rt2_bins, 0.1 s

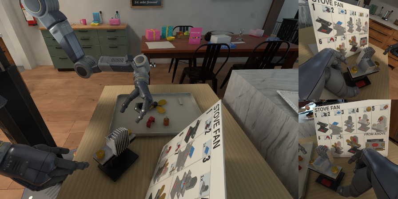R 512 -118 148, 8 69 -72, 100 -9 2, 44, tips 15 6 124, 15 87 125, 6 43 74, -10 40 66, -21 39 59. L 545 107 142, -23 -77 -59, -96 29 -1, 45, tips 15 -5 124, 15 -88 125, 7 -43 74, -10 -40 66, -22 -39 59. Base. Camera 801 -249 497, -37 74 -56, 90 45 -1

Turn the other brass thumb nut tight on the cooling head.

0 128 128 128 128 128 128 136 128 128 128 128 128 128 128 128 128 128 128 128 128 128 128 129 131 125 114 132 127 136 128 128 128 128 128 128 128 128 128 128 128 128 128 128 128 128 128 128
